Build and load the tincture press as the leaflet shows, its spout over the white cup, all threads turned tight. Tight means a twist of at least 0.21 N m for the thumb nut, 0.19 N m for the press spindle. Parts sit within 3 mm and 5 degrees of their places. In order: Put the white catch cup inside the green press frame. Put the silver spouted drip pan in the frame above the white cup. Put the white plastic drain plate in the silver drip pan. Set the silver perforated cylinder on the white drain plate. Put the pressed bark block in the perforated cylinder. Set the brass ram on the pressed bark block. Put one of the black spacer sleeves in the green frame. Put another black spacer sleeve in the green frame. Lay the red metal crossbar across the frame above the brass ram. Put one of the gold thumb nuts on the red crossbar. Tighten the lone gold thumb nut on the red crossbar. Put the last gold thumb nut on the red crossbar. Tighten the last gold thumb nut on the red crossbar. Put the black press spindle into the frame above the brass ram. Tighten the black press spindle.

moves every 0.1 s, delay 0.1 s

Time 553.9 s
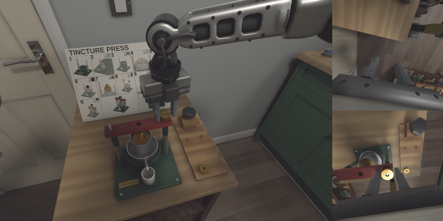C543 R501578332500600500589500545037e570510317 L411576293500600500525500403044e373524232

R500500500500446500500
R500500500500446500500
R500500500500446500500e502502500
R500500500500446500500
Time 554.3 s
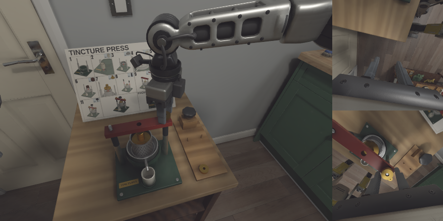C543 R501578332500600500538500592037e571513318 L411576293500600500525500403044e373524232

R500500500500446500500 L500500500
R500500500500446500500
R500500500500446500500
R500500500500446500500
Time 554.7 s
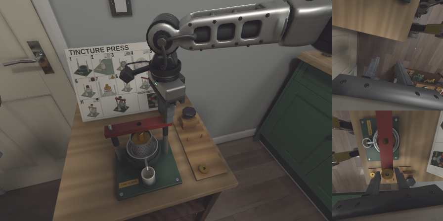C543 R501578332500600500450500587037e571514318 L411576293500600500525500403044e373524232

R500500500500446500500e501501500
R500501500500446500500
R500500500500446500500
R500500500499446500500
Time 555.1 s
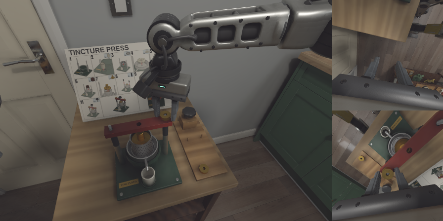C543 R501578332500600501403500523037e571516318 L411576293500600500525500403044e373524232

R500500500500448500500
R500500500500457500500
R500500500500469500500
R500500500500483500500
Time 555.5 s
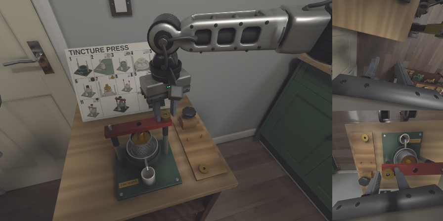C543 R501578332500600500410500457037e572518319 L411576293500600500525500403044e373524232

Re499497500
hold
R499500500500500500486
hold
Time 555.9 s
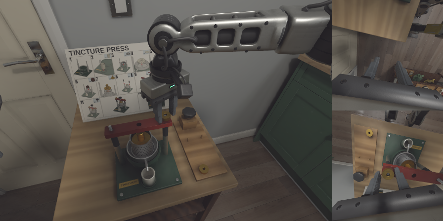C543 R501579332500600500421500439037e572518319 L411576293500600500525500403044e373524232

hold
hold
R500500501500501500493
R500500501500500500504
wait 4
R500500501501508500500
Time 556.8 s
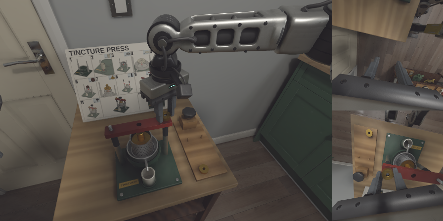C543 R501579332500600500421500438029e572519319 L411576293500600500525500403044e373524232

R500500501501518500500
R500500501500534500500
R500500501500547500500
R500500501500553500500e499494499
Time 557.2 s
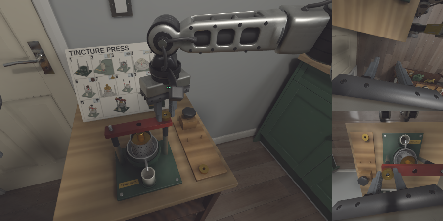C543 R501579332500600500407500463029e572518319 L411576293500600500525500403044e373524232

R500500501500554500500
R501500501500555500500
R501500501500555500500
R501500501500555499500e499493499
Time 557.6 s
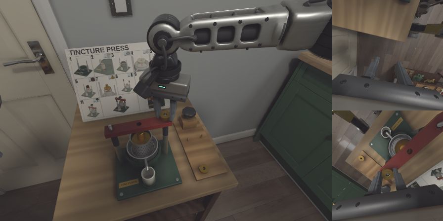C543 R501578332500600500409500540029e571516319 L411576293500600500525500403044e373524232

R500500501500554499500
R501500501500554500500
R501500501500555500500
R501500501500555500500
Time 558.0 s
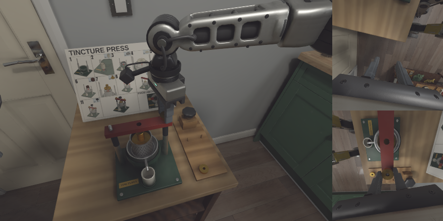C543 R501579332500600500466500594029e571514318 L411576293500600500525500403044e373524232

R501500501500555499500e499491498
R501500501500555499500
R501500500500555499500
R501500501500554500500
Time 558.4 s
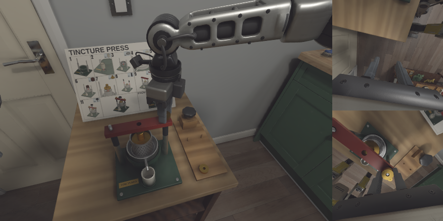C543 R501578332500600500546500589029e571511318 L411576293500600500525500403044e373524232

R501500501500554500500
R501500501500554499500e498491498
R500500501500554499500
R501500500500555500500
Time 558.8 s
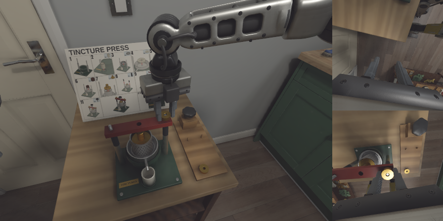C543 R501578332500600500596500528029e570509317 L411576293500600500525500403044e373524232

R501500500501555500500
R501500500500554499500
R501500500500554499500
R501500500500554500500e496489497
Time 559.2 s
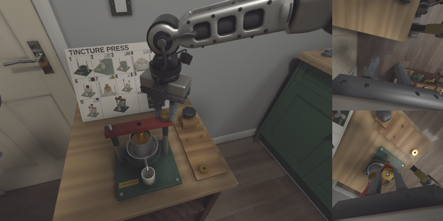C543 R501578332500600500586500449029e569506316 L411576293500600500525500403044e373524232

R500500500500552500500
R501500500500543500500
R501500500500531500510
R501500500500517499508
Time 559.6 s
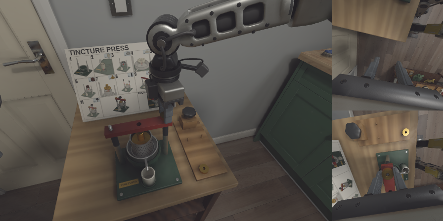C543 R501579332499600500528500404029e568502315 L411576293500600500525500403044e373524232

hold
hold
R499500500500498500500
R499500500500492500500
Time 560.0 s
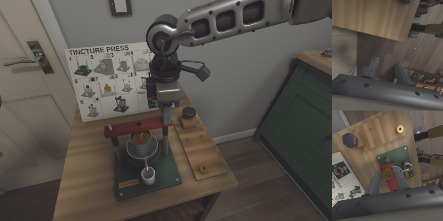C543 R501579332500600500513500401037e568502315 L411576293500600500525500403044e373524232

R500500500500483500500
R500500500499467500500
R500500500499453500500
R500500501500448501500
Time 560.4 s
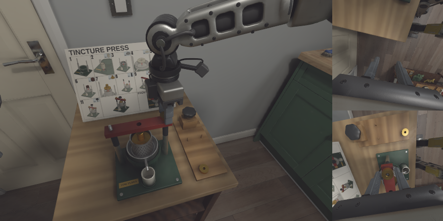C543 R501579332500600500541500409037e568503316 L411576293500600500525500403044e373524232

R501500500500446500500
R500500500500446500500e502504501
R500500500500446500500
R500500500500446500500
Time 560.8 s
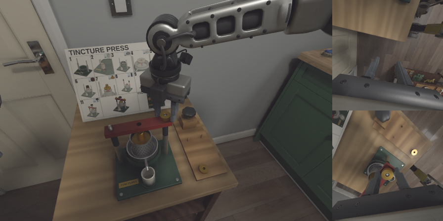C543 R501579332500600500594500465037e569507317 L411576293500600500525500403044e373524232

R500500500500446500500
R500500500500446500500
R500500500500446500500
R500500500500446500500e501504501
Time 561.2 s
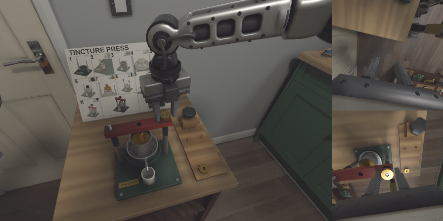C543 R501578332500600500594500535037e570510317 L411576293500600500525500403044e373524232

R500500500500446501500
R500500500500446501500
R500501500500446500500
R500500500500446500500e498504501
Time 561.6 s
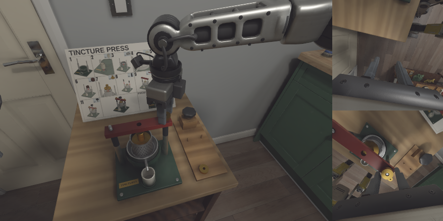C543 R501579332500600500529500596037e571513318 L411576293500600500525500403044e373524232

R500500500500446500500
R500500500500446500500
R500500500500446500500
R500500500500446500500e500501500
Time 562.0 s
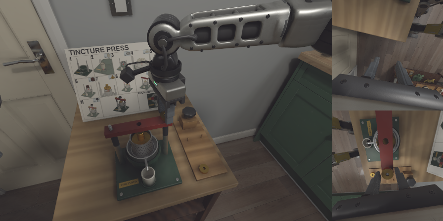C543 R501578332500600500450500587037e571515318 L411576293500600500525500403044e373524232

R500500500500446500500
R500500500500445500500
R500500500500446500500
R500500500500446500500
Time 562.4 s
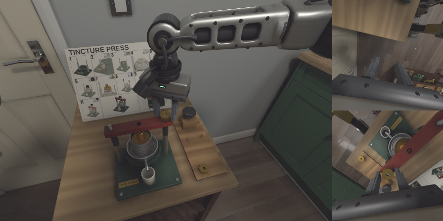C543 R501578332500600500403500523037e572516319 L411575293500600500525500403044e373524232

R500500500500448500500
R500500500500457500500e500499500
R500500500500469500500
R499500500500483500500
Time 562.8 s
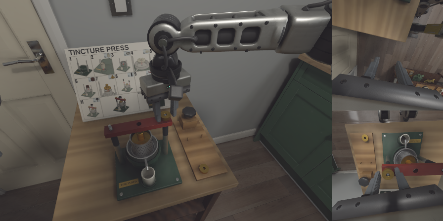C543 R501578332500600500413500451037e572518319 L411576293500600500525500403044e373524232

hold
hold
R500500500500500500486
hold
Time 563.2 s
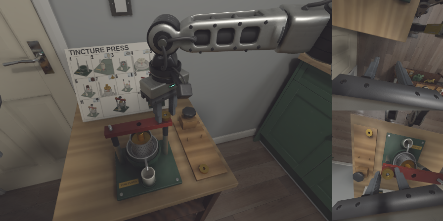C543 R501579332500600500421500438037e572518319 L411576293500600500525500403044e373524232

hold
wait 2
R501500500500501500493
R501500500500501500504
hold
